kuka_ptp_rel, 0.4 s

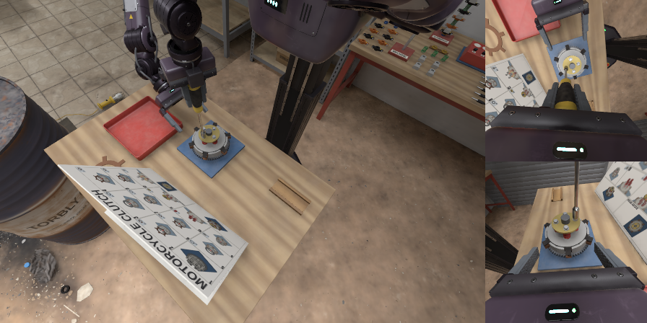R joints 74 74 -124 107 -15 33 -149, 337 -178 936, 0 84 -54, 100 -1 0, 110. L joints 114 -4 -105 99 -70 20 82, 365 -94 1109, 0 1 -100, -93 36 0, 29. Torso joints 861. Base. Camera 611 255 1539, -38 -28 -88, -65 76 4

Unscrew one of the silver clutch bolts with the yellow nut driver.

L: PTP_REL {A1 4.49, A2 -0.37, A3 -3.29, A4 1.74, A5 5.55, A6 2.86, A7 -38.72}
L: GRIP(0.2)
